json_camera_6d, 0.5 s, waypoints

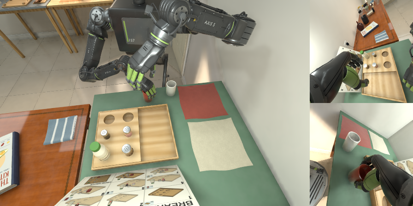R -44 -63 836, 3 58 82, 92 31 -25, 50, tips 16 17 124, 21 81 125, 3 82 125, -12 76 121, -28 77 109. L -41 -87 496, 3 57 82, 85 -45 28, 52, tips 15 -13 124, 21 -80 126, 4 -80 125, -12 -81 122, -27 -82 109. Base. Camera 1465, -3 -58 -82
{"right": {"position": [-0.044, -0.063, 0.836], "rotation": [0.393, -0.758, 0.521, 0.919, 0.308, -0.246], "gripper": 0.050, "thumb": [0.016, 0.017, 0.124], "index": [0.021, 0.081, 0.125], "middle": [0.003, 0.082, 0.125], "ring": [-0.012, 0.076, 0.121], "little": [-0.028, 0.077, 0.109]}, "left": {"position": [-0.041, -0.087, 0.496], "rotation": [-0.527, -0.688, 0.500, 0.850, -0.445, 0.282], "gripper": 0.052, "thumb": [0.015, -0.013, 0.124], "index": [0.021, -0.080, 0.126], "middle": [0.004, -0.080, 0.125], "ring": [-0.012, -0.081, 0.122], "little": [-0.027, -0.082, 0.109]}, "base": [0.000, 0.000, 0.000]}

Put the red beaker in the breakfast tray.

{"right": {"position": [-0.064, -0.066, 0.780], "rotation": [0.399, -0.756, 0.518, 0.917, 0.314, -0.247], "gripper": 0.035, "thumb": [0.017, 0.041, 0.118], "index": [0.020, 0.065, 0.123], "middle": [0.004, 0.072, 0.123], "ring": [-0.012, 0.075, 0.121], "little": [-0.028, 0.077, 0.109]}, "left": {"position": [-0.041, -0.087, 0.496], "rotation": [-0.526, -0.688, 0.500, 0.850, -0.445, 0.282], "gripper": 0.052, "thumb": [0.014, -0.013, 0.124], "index": [0.021, -0.080, 0.126], "middle": [0.003, -0.081, 0.125], "ring": [-0.012, -0.081, 0.122], "little": [-0.028, -0.082, 0.109]}, "base": [0.000, 0.000, -0.001]}
